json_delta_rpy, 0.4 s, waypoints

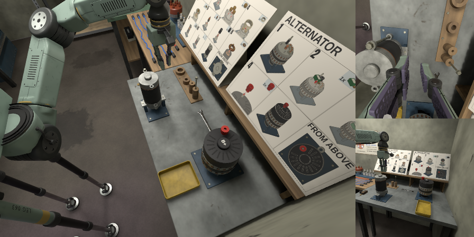R 704 168 226, -1 0 -100, 100 10 -1, 19. Base. Camera 562 -398 679, 17 54 -82, 93 -35 -4

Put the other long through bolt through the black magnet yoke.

{"arm": {"position": {"x": 50.5, "y": -16.9, "z": -15.9}, "rotation": {"roll": 0.2, "pitch": -0.6, "yaw": 35.9}}, "base": {"forward": -0.4, "left": 0.0, "turn_left": 0.0}}
